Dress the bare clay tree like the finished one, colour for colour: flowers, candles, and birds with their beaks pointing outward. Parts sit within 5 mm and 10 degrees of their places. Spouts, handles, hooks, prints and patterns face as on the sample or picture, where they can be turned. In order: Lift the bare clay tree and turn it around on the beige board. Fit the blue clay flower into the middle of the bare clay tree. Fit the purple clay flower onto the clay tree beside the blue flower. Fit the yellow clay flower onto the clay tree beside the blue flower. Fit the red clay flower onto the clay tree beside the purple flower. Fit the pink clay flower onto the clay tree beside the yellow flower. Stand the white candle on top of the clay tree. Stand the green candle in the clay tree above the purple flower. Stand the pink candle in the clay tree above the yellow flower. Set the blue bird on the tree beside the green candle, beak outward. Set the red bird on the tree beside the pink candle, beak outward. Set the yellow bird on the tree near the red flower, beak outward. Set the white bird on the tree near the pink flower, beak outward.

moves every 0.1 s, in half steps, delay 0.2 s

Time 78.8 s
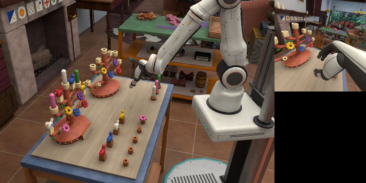C532 R501685574463591519510484598051t522530676i534602678m509603678r486557594l470556585e592554529

R518518383487464468500
R521522386487462468500
R525526390488464470500
R524530407490470474500
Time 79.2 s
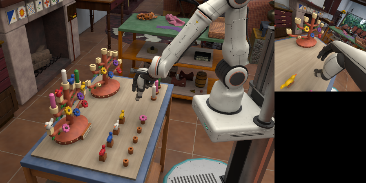C532 R505689551481598507486490599051t522530676i534602678m509603678r486557594l470556585e596553527

R521532426493476479500
R514528449496482485500
R509522467498488490500
R504510484
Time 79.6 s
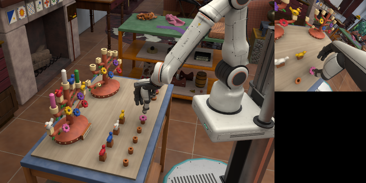C532 R511695533497600501466498594051t522530676i534602678m509603678r486557594l470556585e595554524

R501502496
hold
hold
hold
